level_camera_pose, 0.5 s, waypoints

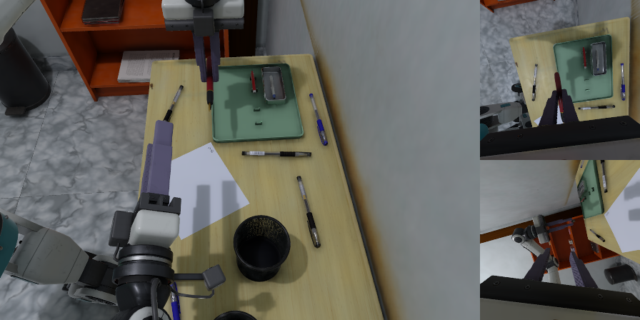R -119 407 287, -4 1 100, -40 92 -2, 51. L -59 477 504, -1 100 -1, 100 1 5, 12. Base. Camera 600, 0 85 53, 100 0 0
R470602322496501600460592498051 L485619376499600499600501505012 B500500500

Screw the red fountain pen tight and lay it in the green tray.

L495639389500600500600500506000
